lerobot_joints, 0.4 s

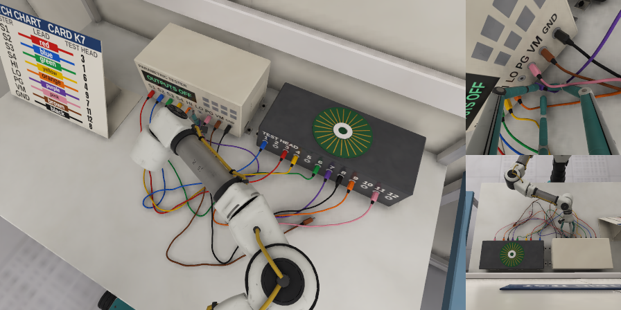R joints 100 26 -95 94 -125 65 65, 727 30 16, 66 15 -74, -72 -16 -67, 22, tips 0 -17 200, 15 8 199, -15 9 199. Torso joints 253. Base. Camera 386 -288 724, 40 21 -89, 47 -88 0
{"j1.pos": 100.1, "j2.pos": 26.1, "j3.pos": -94.7, "j4.pos": 93.7, "j5.pos": -125.4, "j6.pos": 64.5, "j7.pos": 65.0, "grip.pos": 12, "thumb_x.pos": 0.0, "thumb_y.pos": -17.4, "thumb_z.pos": 199.7, "index_x.pos": 15.2, "index_y.pos": 8.3, "index_z.pos": 199.0, "middle_x.pos": -14.8, "middle_y.pos": 8.5, "middle_z.pos": 198.9, "t1.pos": 253.2, "forward.pos": 0.0, "left.pos": 0.0, "turn_left.pos": 0.0}

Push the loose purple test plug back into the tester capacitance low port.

{"j1.pos": 99.8, "j2.pos": 26.2, "j3.pos": -94.8, "j4.pos": 93.4, "j5.pos": -125.5, "j6.pos": 64.0, "j7.pos": 64.7, "grip.pos": 8, "thumb_x.pos": 0.0, "thumb_y.pos": -12.4, "thumb_z.pos": 199.7, "index_x.pos": 11.1, "index_y.pos": 6.6, "index_z.pos": 200.0, "middle_x.pos": -12.0, "middle_y.pos": 7.1, "middle_z.pos": 199.7, "t1.pos": 253.0, "forward.pos": 0.0, "left.pos": 0.1, "turn_left.pos": 0.0}
